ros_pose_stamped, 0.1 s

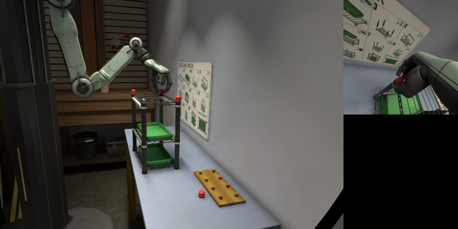R 512 154 332, 3 2 -100, 99 -16 2, 26, tips 19 34 148, 31 79 150, 7 79 149, -13 51 69. Base. Camera 685 -1016 476, -9 97 -23, 99 10 2
pose: {position: {x: 0.5122, y: 0.1544, z: 0.3322}, orientation: {x: 0.761, y: 0.649, z: 0.017, w: 0.001}}
gripper: {position: 0.0257}
thumb: {thumb_x: 0.0192, thumb_y: 0.0341, thumb_z: 0.1483}
index: {index_x: 0.0314, index_y: 0.0788, index_z: 0.1497}
middle: {middle_x: 0.0071, middle_y: 0.0790, middle_z: 0.1489}
ring: {ring_x: -0.0134, ring_y: 0.0506, ring_z: 0.0690}
base: {forward: 0.0000, left: 0.0000, turn_left: 0.000}

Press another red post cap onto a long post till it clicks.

pose: {position: {x: 0.5114, y: 0.1543, z: 0.3338}, orientation: {x: 0.761, y: 0.649, z: 0.018, w: 0.001}}
gripper: {position: 0.0330}
thumb: {thumb_x: 0.0193, thumb_y: 0.0297, thumb_z: 0.1481}
index: {index_x: 0.0309, index_y: 0.0817, index_z: 0.1496}
middle: {middle_x: 0.0076, middle_y: 0.0829, middle_z: 0.1491}
ring: {ring_x: -0.0134, ring_y: 0.0480, ring_z: 0.0767}
